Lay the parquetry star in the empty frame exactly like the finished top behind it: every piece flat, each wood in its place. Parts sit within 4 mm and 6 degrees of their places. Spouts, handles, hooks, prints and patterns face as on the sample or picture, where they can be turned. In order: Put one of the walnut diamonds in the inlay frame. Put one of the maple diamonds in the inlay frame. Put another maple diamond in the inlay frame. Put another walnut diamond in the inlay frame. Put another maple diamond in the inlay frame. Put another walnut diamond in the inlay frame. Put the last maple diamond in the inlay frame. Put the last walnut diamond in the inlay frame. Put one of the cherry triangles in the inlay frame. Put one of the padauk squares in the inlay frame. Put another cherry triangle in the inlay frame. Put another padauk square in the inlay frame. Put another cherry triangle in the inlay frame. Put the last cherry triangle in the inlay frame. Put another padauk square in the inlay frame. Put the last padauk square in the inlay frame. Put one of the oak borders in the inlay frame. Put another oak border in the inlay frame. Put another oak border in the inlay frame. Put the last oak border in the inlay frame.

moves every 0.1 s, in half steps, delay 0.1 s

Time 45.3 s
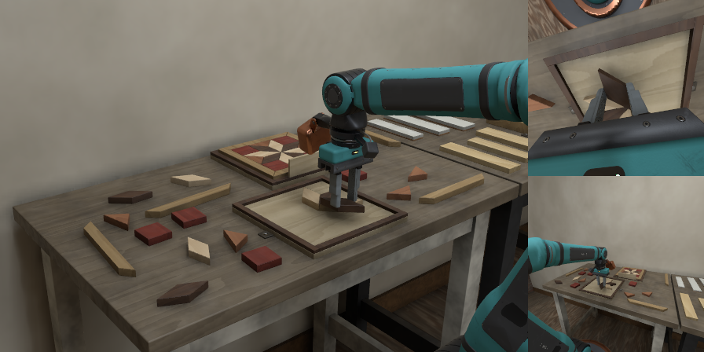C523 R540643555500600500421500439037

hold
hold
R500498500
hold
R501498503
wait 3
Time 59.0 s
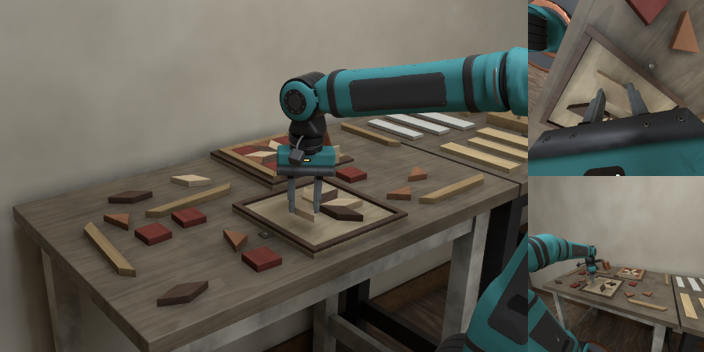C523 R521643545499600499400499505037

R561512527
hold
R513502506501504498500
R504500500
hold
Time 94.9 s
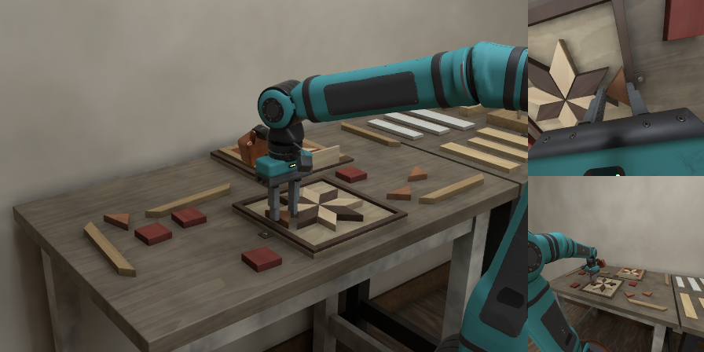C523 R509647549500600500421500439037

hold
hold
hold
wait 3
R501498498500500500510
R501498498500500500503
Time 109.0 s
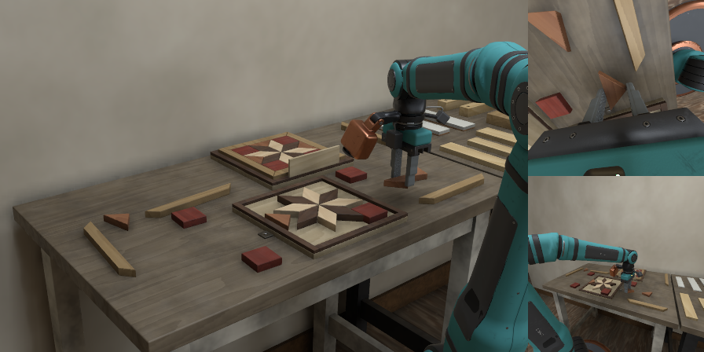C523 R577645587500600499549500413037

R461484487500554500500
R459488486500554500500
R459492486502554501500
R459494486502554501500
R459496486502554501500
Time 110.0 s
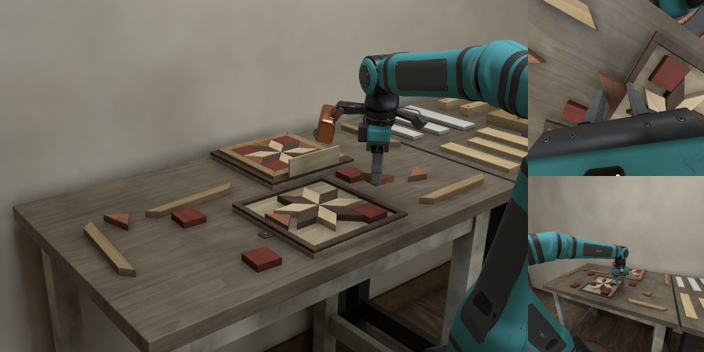C523 R560641582501600500475500403037

R459502486501554503500
R459502486501554503500
R459504486499554502500
R459504486500554500500
R464506489500552500500
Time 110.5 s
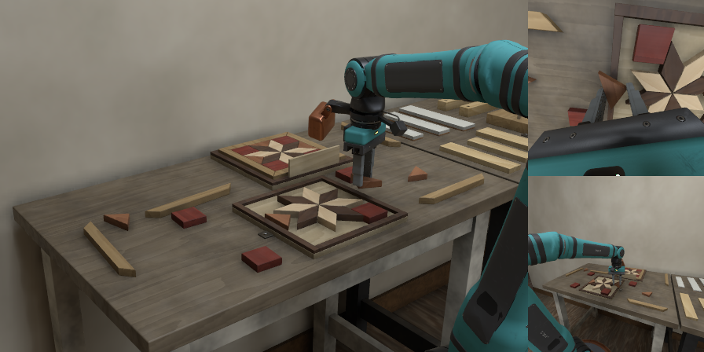C523 R552642580500600500442500419037

R473506490500546500500
R483506494500532500500
hold
hold
hold
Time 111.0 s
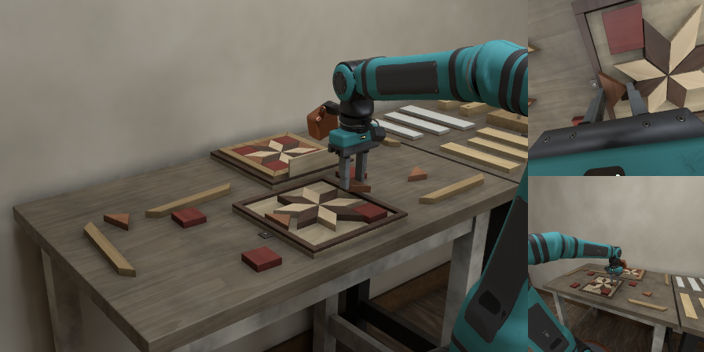C523 R547643578500600500422500438037

hold
hold
R503512499
R504524498
R504530498
R503528499500500500507
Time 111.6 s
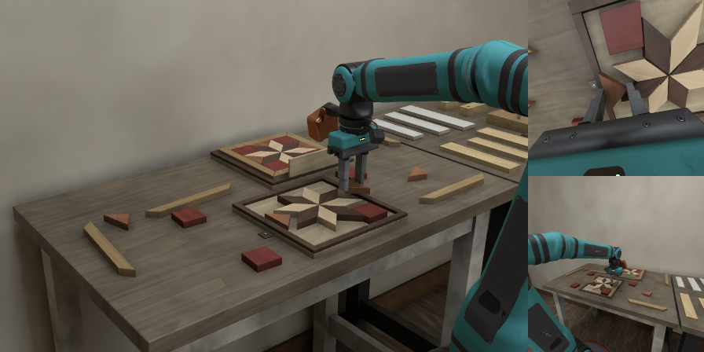C523 R547645579500600500421500438037

R503520499
R503514499
hold
hold
hold
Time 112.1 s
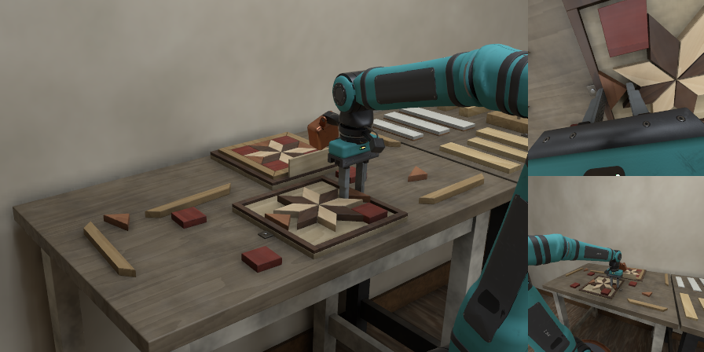C523 R547649579500600500421500438037

hold
R500500500500500500510
R500500500500500500503
R500496500
R501478498
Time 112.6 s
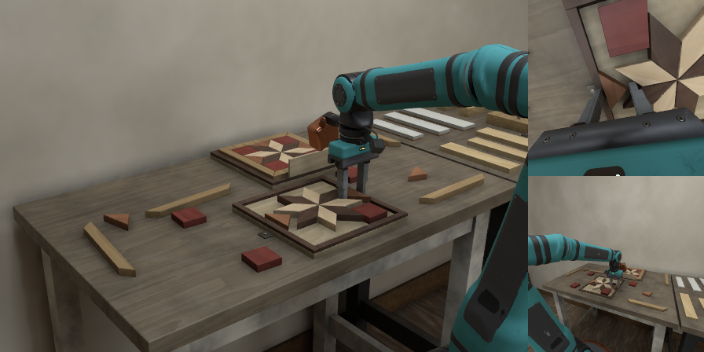C523 R547650579500600500421500438040

R502460504
R505450536502502501500
R511452576
R515466614500504500500
R518482637500504500528
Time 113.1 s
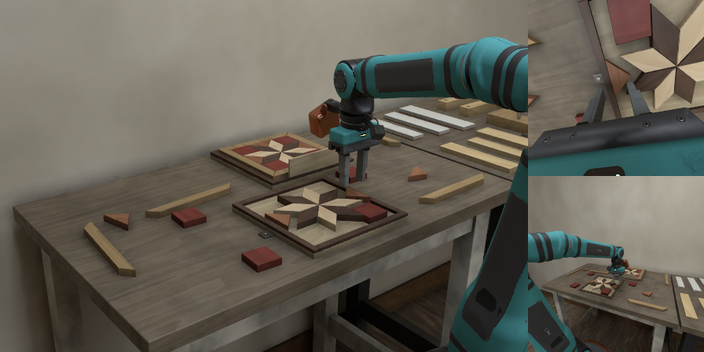C523 R548643585500600500421500439040

R520496648500506500500
R520510648
R518522625501506498500
R515532597
R510526559
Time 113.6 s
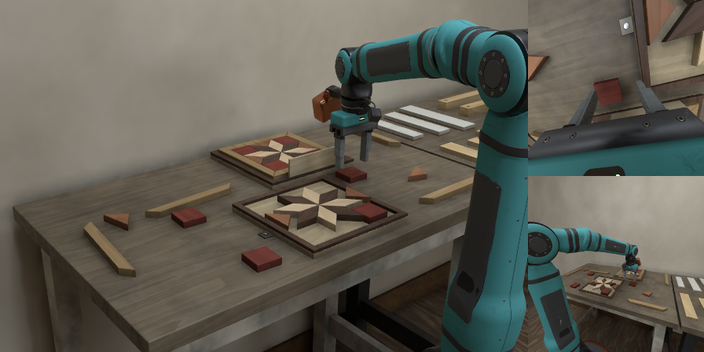C523 R551643610500600499419499441068

R505516529
hold
hold
hold
hold
R499512497
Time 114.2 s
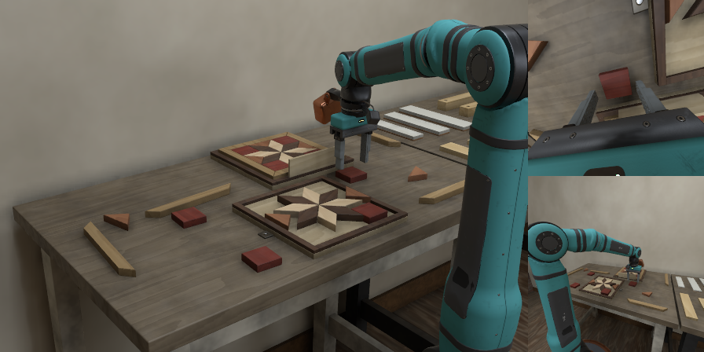C523 R552646618500600500418500442068

R499526497
R499532497
R501528498
R501518498
R501510498
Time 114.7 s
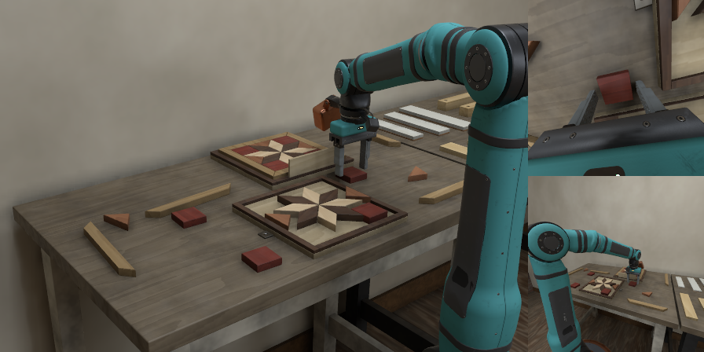C523 R552651618500600500418500442068

hold
hold
R499500497500500500460
R499500497500500500460
R501498498500500500460
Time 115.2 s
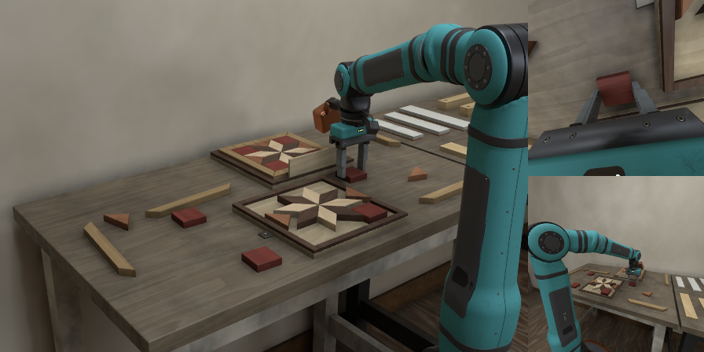C523 R552652618500600500418500442054

R501498498500500500490
R501498498500500500490
R501498498500500500490
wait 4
R499480497
R497460493
R484440476
R471432453502498501500
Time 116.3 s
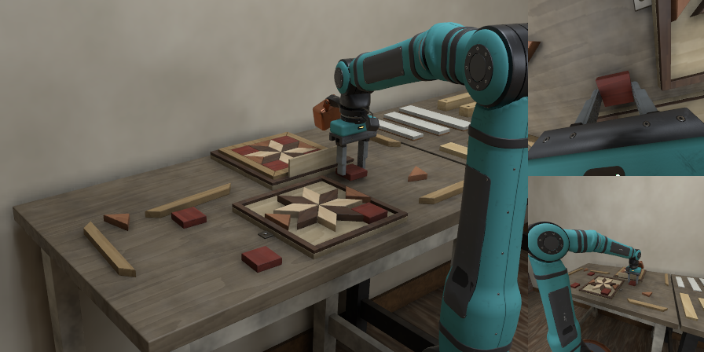C523 R552649617501600500418500442053

R453444425
R439464405499496502500
R431484392499494502500
R429496391
R436506403499496502500
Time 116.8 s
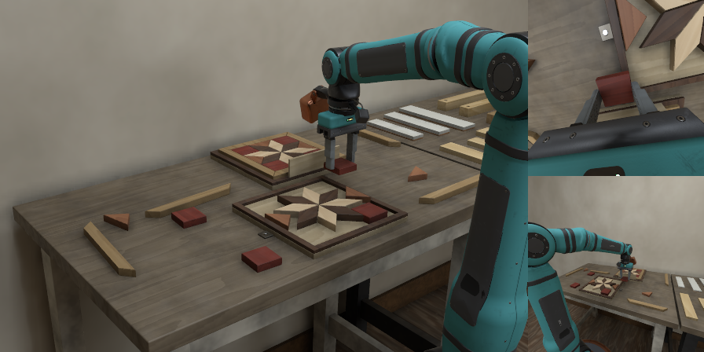C523 R542641602500600500420500440053

R449512420499496502500
R467512448
hold
hold
R499500494500500500500
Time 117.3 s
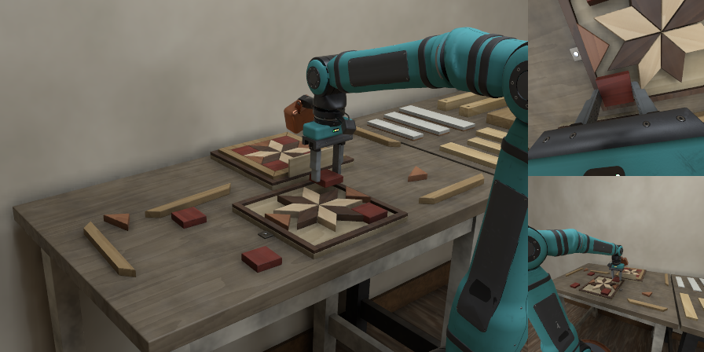C523 R534643590500600500421500439053

hold
hold
R501510498
R501524498
R502530497
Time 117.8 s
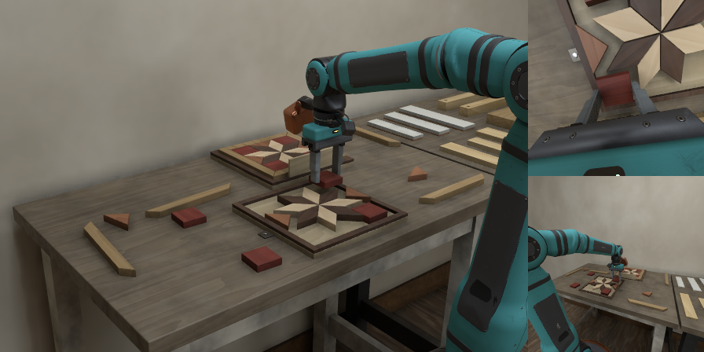C523 R534644590500600500421500439053

R502528497500500500507
R502520497
R502514497
hold
hold
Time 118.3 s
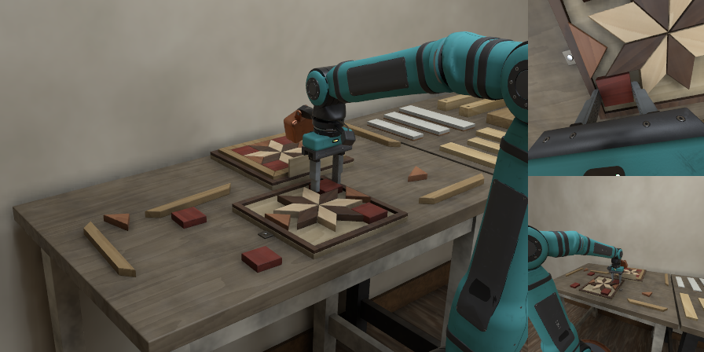C523 R534649589500600500421500439054

hold
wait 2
R501498498500500500510
R501498498500500500503
R501488498
R499470497
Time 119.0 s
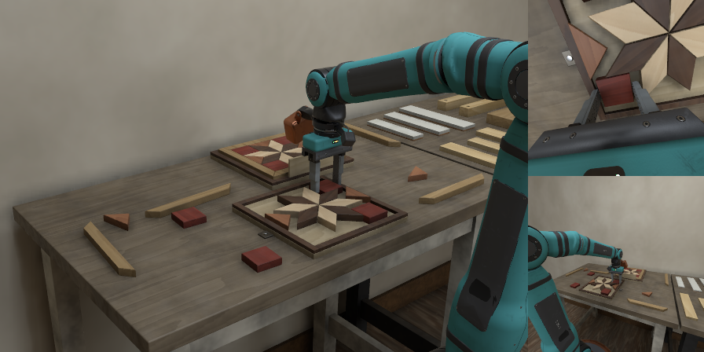C523 R534649589500600500421500439057

R479454492500498500500
R444450481500496500500
R405458471500494500500
R376474460500492500500
R361486454500492500495
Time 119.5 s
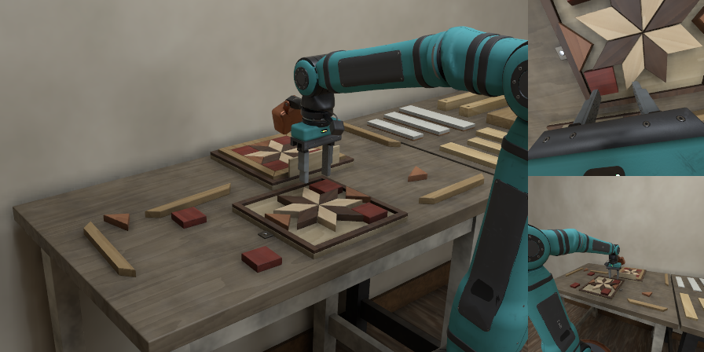C523 R525642587500600500422500437057

R353494452499490502500
R348498451499490502500
R347498450499490502500
R347498450499490502500
R347498450499490502500
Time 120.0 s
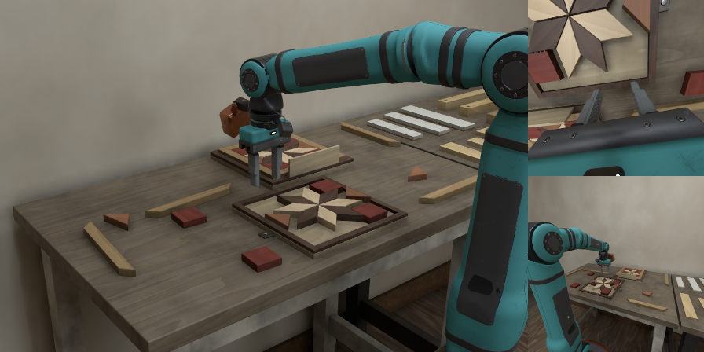C523 R500641579501600500426501432052

R347498450499490502500
R347500450499490502500
R347500450499490502500
R347500450501490503500
R348498451501490503500
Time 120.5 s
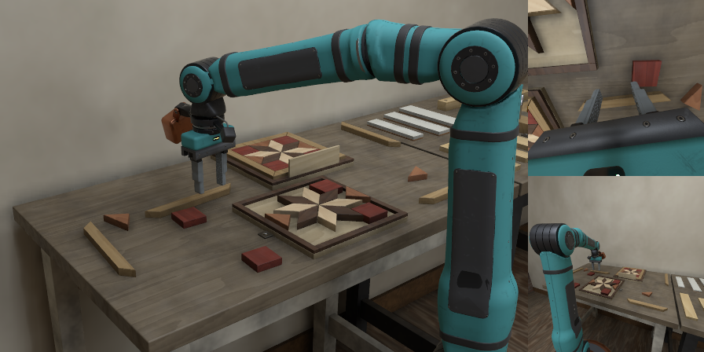C523 R470641569501600500431501428052

R348498451499492502500
R348502451499492502500
R348508451499490502500
R364518457499490502500
R390530464499490502500
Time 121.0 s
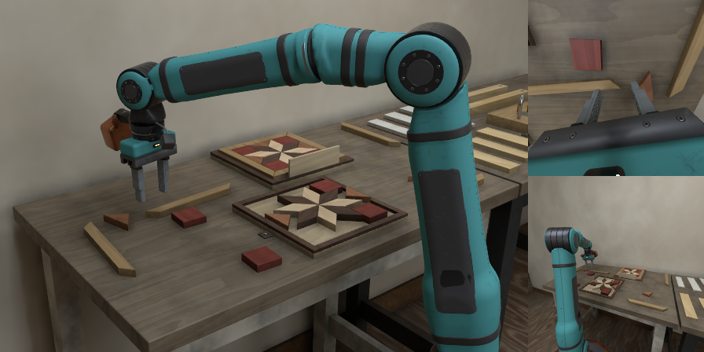C523 R438642559500600500436500423052

R423530475
R457520485
hold
R497502498
hold
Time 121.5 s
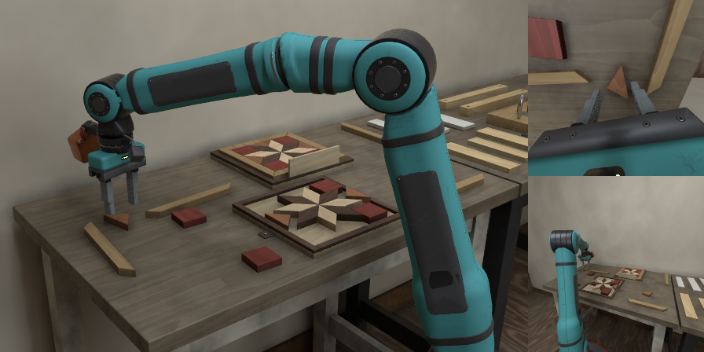C523 R425646555500600500439500421052

hold
hold
hold
R504496500
hold
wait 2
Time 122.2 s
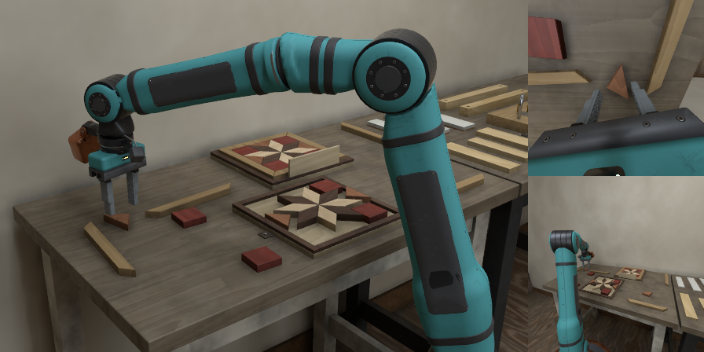C523 R425646555500600500439500421052

hold
R503510499
R501524498
R501532498
R501528498
R503518499
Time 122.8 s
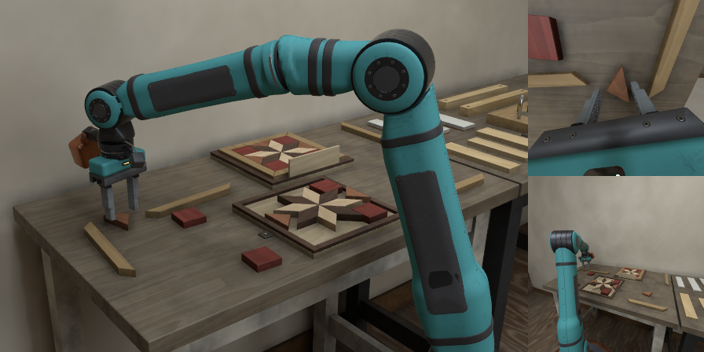C523 R425650555500600500439500421052

R503510499
hold
hold
hold
R503496499500500500460
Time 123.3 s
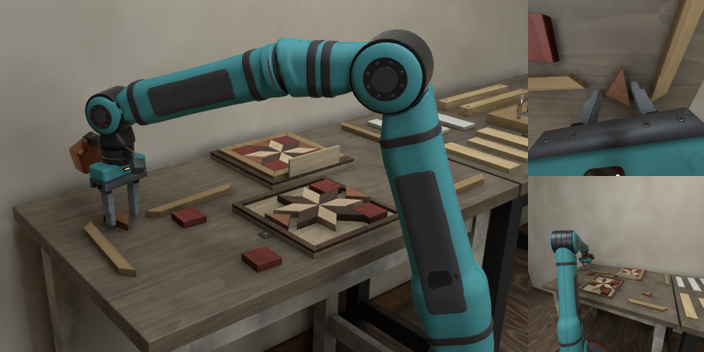C523 R425652555500600500439500421052

R502496501500500500460
R502496501500500500460
hold
hold
hold
R503478499
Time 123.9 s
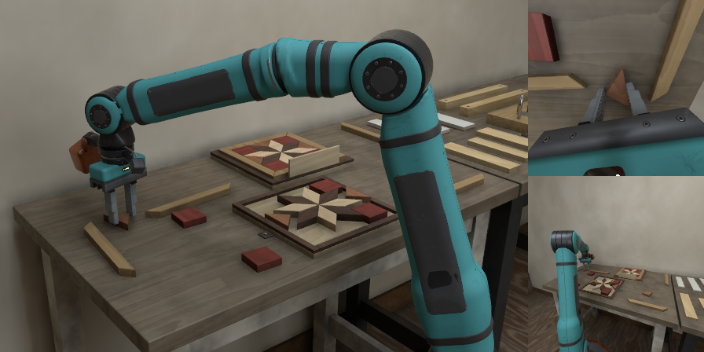C523 R425652555500600500439500421037

R508458498500498500500
R534438495500488500500
R564432493500478500500
R601444490500466500500
R626464488500460500500
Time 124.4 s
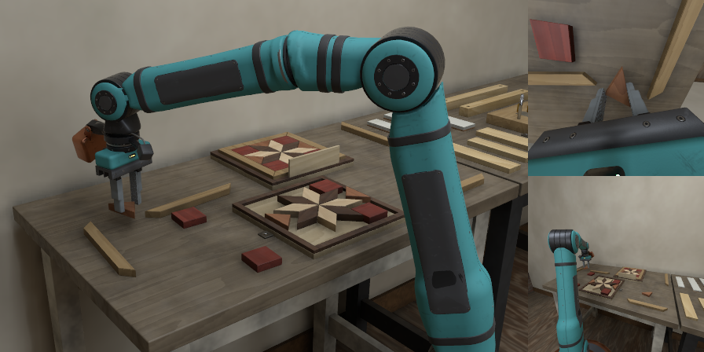C523 R430644555500600500445500417037

R642482486500456500500
R649492485500456500500
R652496485500454500500
R652498485500454500500
R650498484500454500500
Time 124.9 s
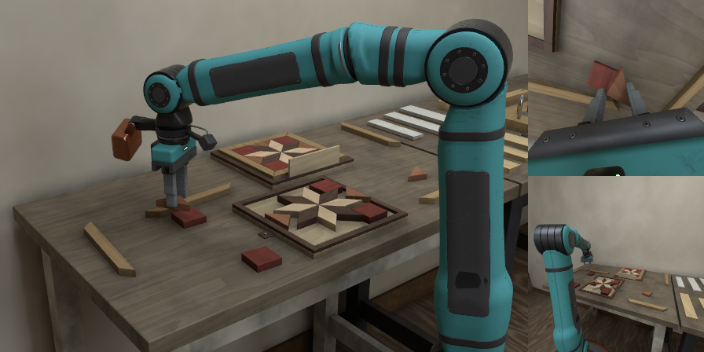C523 R457641552500600500471500404037

R652498485500454500500
R652498485501454498500
R652496485501454498500
R650496484501454498500
R650498484500456500500
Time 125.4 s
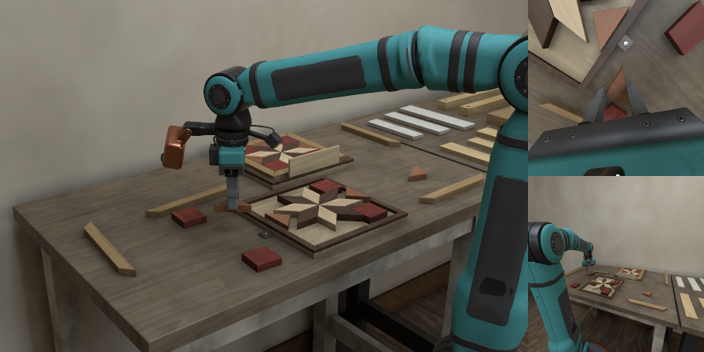C523 R486641550500600500502500400037

R650498484500456500500
R652498485500456500500
R651498486501454498500
R649498485501454498500
R649500485501454498500
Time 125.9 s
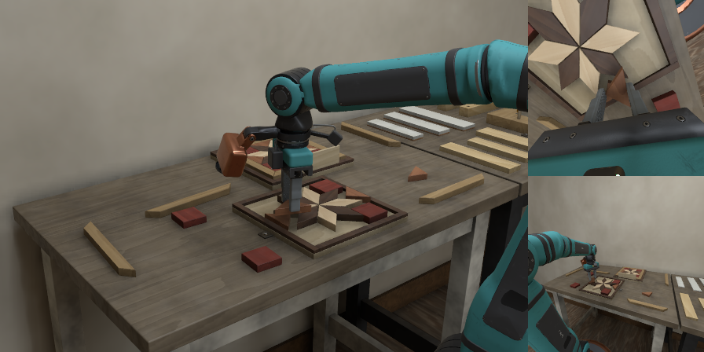C523 R515641547499600500532500405037

R646504483501456498500
R628508484501458498500
R603512487501462498500
R566512492499472497500
hold
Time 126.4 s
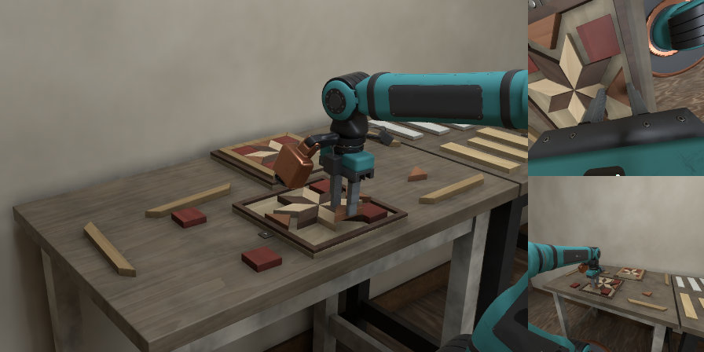C523 R540642545499600500558501418037

hold
hold
hold
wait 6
R500512500
R500524500
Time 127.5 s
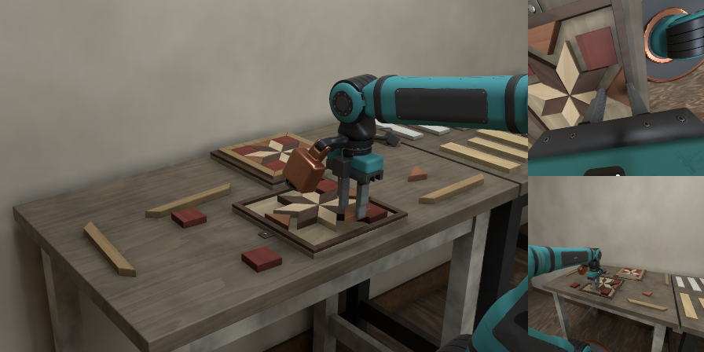C523 R543643544500600500562500421037

R501532498
R501530498500500500507
R502522497
R501514498
hold
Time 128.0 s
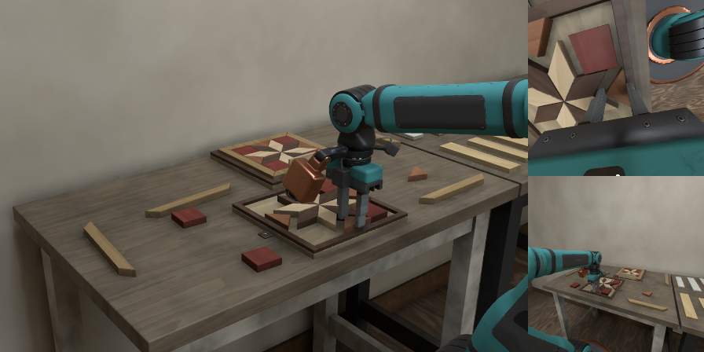C523 R543648544500600500562500421037

hold
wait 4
R500498500500500500510
R500498500500500500503
R501488498
R501468498
